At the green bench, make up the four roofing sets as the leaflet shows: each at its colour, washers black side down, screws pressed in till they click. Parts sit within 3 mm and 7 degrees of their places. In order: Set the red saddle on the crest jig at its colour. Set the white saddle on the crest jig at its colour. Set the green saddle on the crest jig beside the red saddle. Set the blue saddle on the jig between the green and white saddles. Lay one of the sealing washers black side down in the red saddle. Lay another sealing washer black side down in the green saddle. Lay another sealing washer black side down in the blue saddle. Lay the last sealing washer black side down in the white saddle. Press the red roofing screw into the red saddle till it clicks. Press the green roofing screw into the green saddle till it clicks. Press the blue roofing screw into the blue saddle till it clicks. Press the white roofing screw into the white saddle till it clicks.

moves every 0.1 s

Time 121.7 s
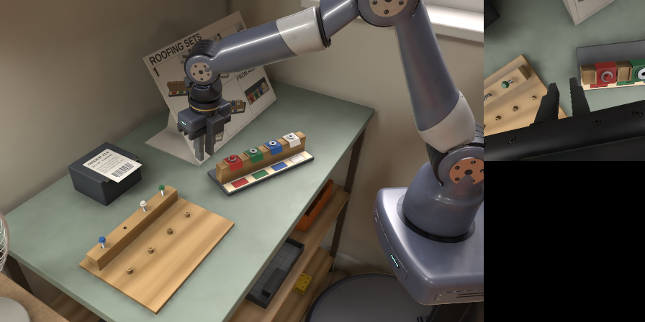C538 R482645439496600506571499571019e560550422

R462500473497489497500
R462500473497488497500
R465502475497489498500
R475509482498491499500
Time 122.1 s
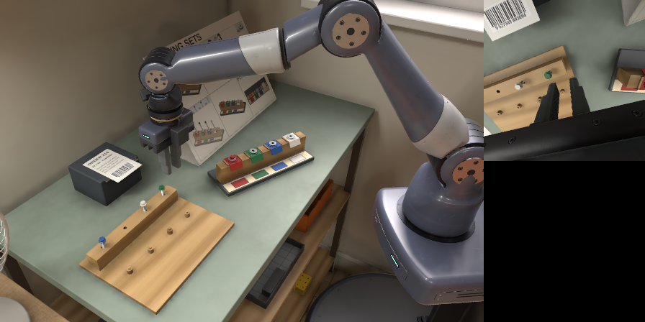C538 R465646427500600501558499582019e546562419

R486514489499494499500
R495509496
R499503499
hold
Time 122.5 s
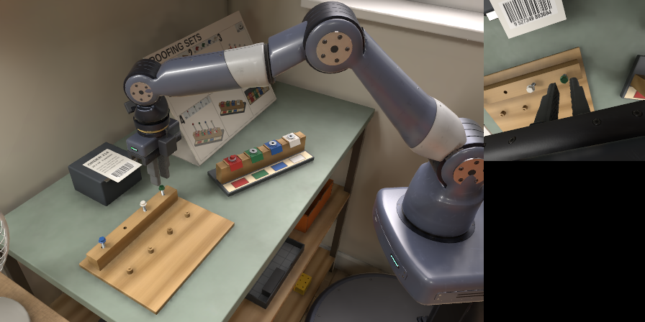C538 R461650424501600501553499585019e542567418

hold
R501499501
hold
hold
R501499501
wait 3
R501505500
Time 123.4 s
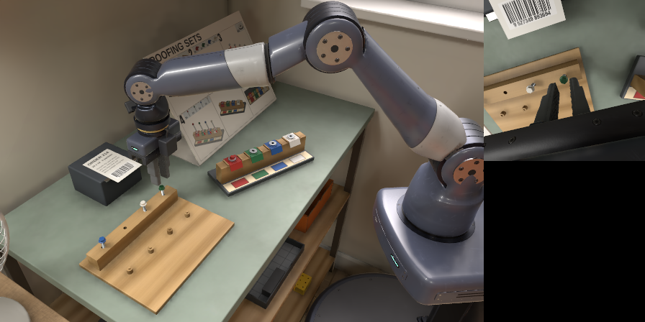C538 R461650424501600500553499585019e542566418

R501511500
R501512500
R501508500
R501504500
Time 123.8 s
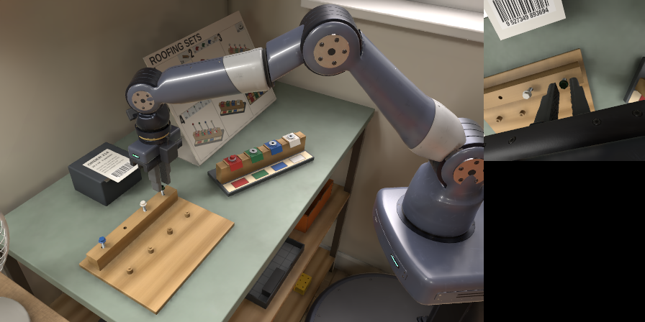C538 R461655424501600500553499585019e541568418

R500502500
hold
hold
R501499501500500500481
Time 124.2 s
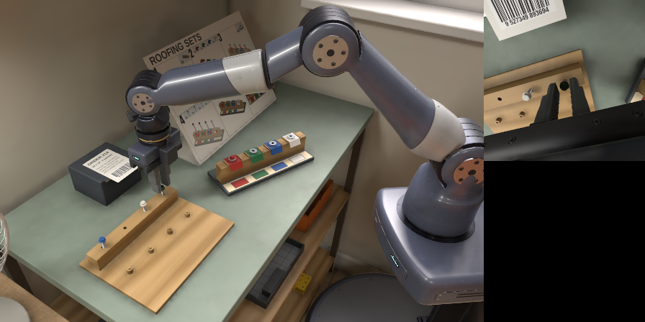C538 R461655424501600500553499585019e540568418

hold
hold
R501499500
hold
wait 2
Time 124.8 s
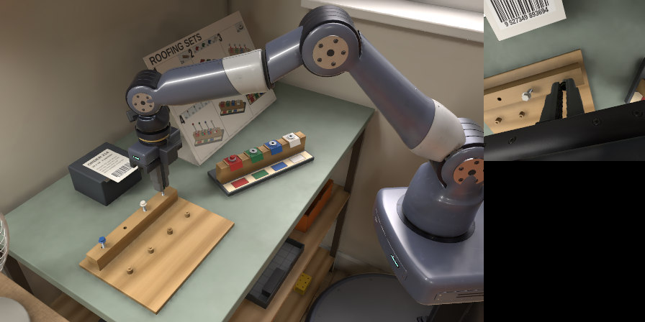C538 R461655424501600500553499585009e540568418

hold
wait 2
R501486500
R502472500
R506462503500503500500
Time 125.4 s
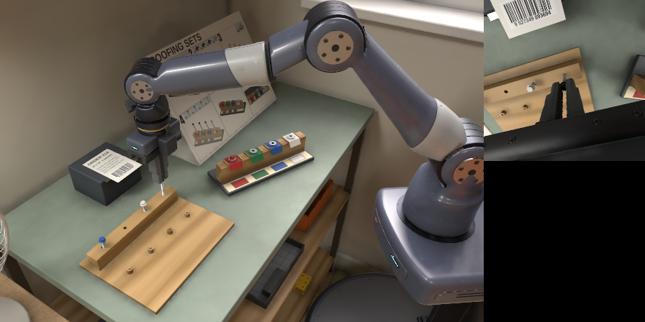C538 R461648424501600500554499584009e542566418

R512459508500506500500
R524465515500507500500
R535477522500508500500
R540489525500509500500
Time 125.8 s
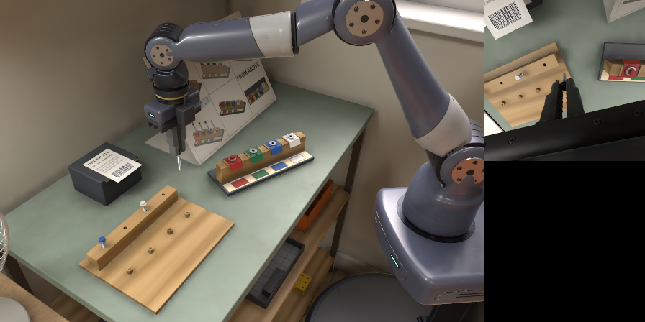C538 R473635432500600500563500577009e552555420

R541496527500509500500
R542499527500509500500
R543499527500509499500
R543499527500509499500
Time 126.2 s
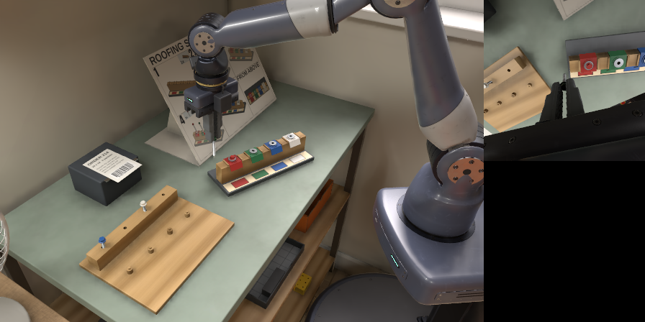C538 R492634443500600500573500568009e567545424

R541500526500509500500
R541501526500509500500
R539502525500509499500
R531505520501507499500
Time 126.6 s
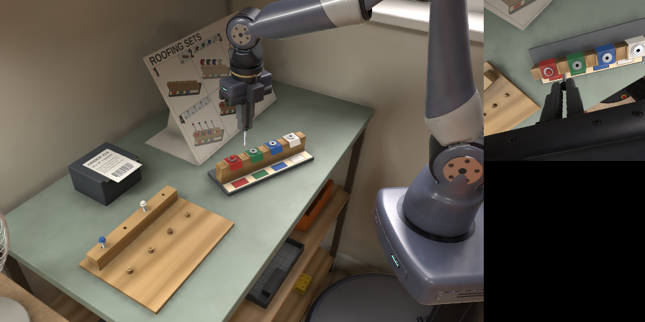C538 R509635454500600500582500557009e579540426

R522508514501504500500
R512506507500502500500
hold
hold
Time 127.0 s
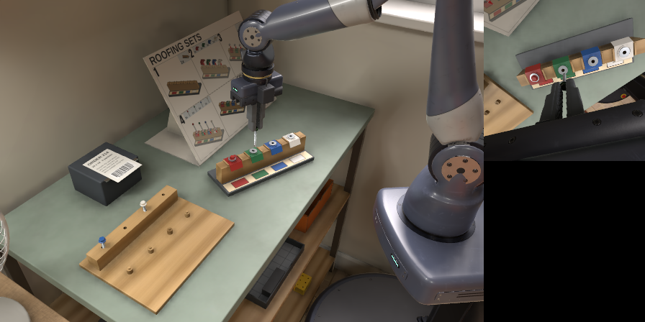C538 R514637457500600500584500555009e582538427

hold
R500499500
hold
R499499500
hold
R500500500
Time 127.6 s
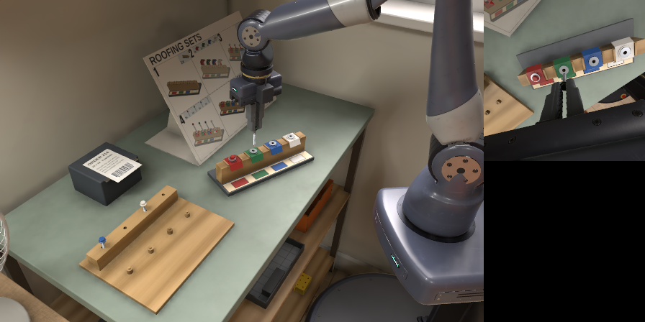C538 R513637457501600500583499555009e581539427

hold
hold
R500504500502500501500
R499508500503500501500
R500508500
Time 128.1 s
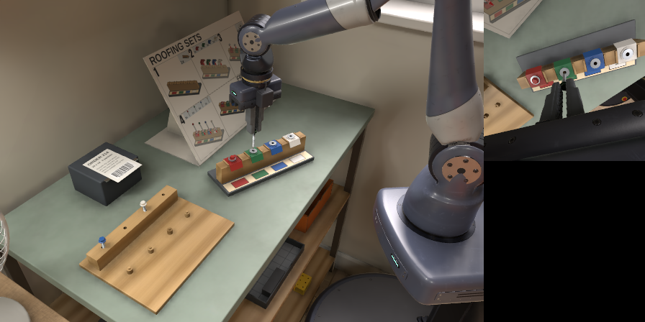C538 R513640457500600503583499555009e581539427

R500507501501500500500
R501509501
R501510500
hold
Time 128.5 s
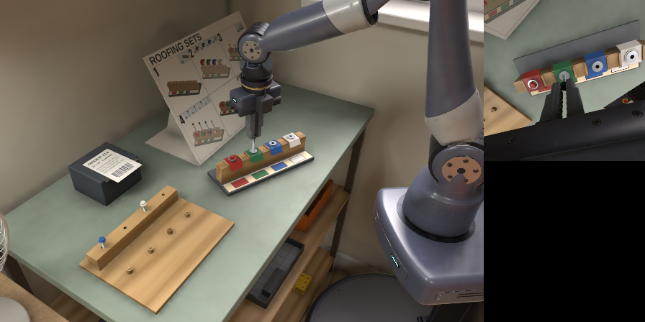C538 R513643457500600503583498555009e579539427

R500501500
hold
hold
R501509500
R501518499
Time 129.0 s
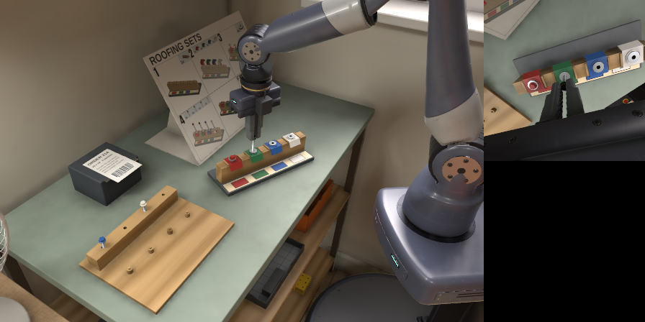C538 R513645457500600503583498555009e578540428

R500519500
R500517500
R501515500
R501513500
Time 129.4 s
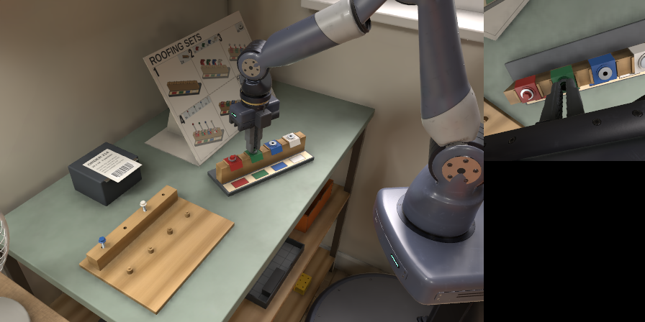C538 R513653457500600503583498555009e575542429

R500513500
R500516500
R501516500
R501514500
